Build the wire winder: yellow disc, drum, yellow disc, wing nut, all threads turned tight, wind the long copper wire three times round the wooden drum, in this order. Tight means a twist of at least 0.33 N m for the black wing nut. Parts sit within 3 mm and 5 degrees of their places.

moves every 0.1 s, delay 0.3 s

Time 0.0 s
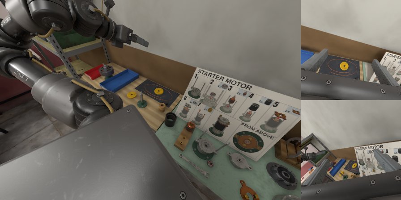C547 R584535286483507598591538513110e636557179 L486541380562550560574487434110e386528329

hold
R500498500 L500498500
R500494500e500494500 L500494500e500494500
R500488500e500488500 L500488500e500488500
R500482499e500482500 L500482500e500482500
R500477499e500478500 L500477499e500478500
R500472500e500472501 L500472500e501474499
R500476500e500475501 L500475500e500477500
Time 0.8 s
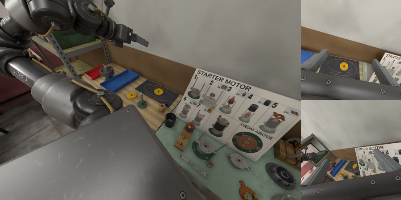C547 R584535286483507598591538513110e636557179 L486541380562550561574487434110e386528329

R500480500e500479500 L500479500e500480500
R500481500e500481500 L500481500e500481500
R500480500e500481500 L500481500e500481500
R500481500e500481500 L500482499e500481500
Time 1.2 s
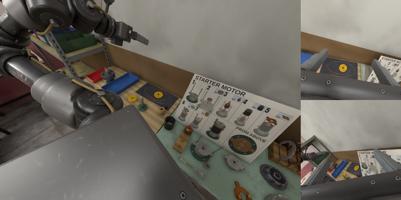C547 R584533286483507598591538513110e636556179 L486539380562550561574487434110e387527329

R500480500e500480500 L500480499e500480500
R500479500e500479500 L500479500e500479500
R500478499e500479500 L500478500e500479500
R500479499e500480500 L500480500e500480500
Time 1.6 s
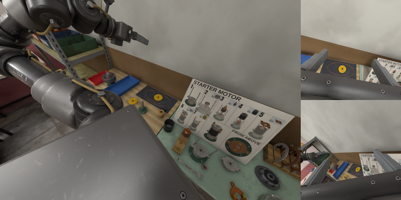C547 R584533286483507598591538513110e636556179 L486539380562550561574487434110e386527329

R500481500e500481500 L500481500e500480500
R500481500e500480500 L500480500e500480500
R500480500e500479500 L500479500e500480500
R500481500e500481500 L500481500e500481500
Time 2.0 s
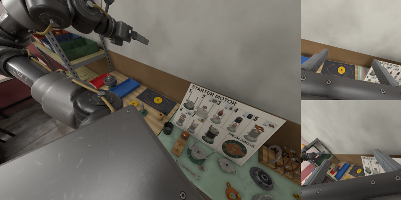C547 R584533286483507598591538513110e636555179 L486539380562550560574487434110e386527329

R500481500e500481500 L500481500e500481500
R500481500e500482500 L500481500e500481500
R500480500e500481500 L500481500e500481500
R500482500e500482500 L500482499e500481500
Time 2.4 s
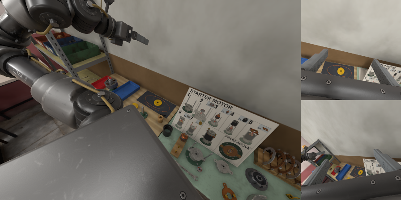C547 R584533286483507598591538513110e636555179 L486539380562550560574487434110e386527329

R500485500e500485499 L500485499e499484501
R500490499e500490499 L500490500e499489502
hold
R500500500
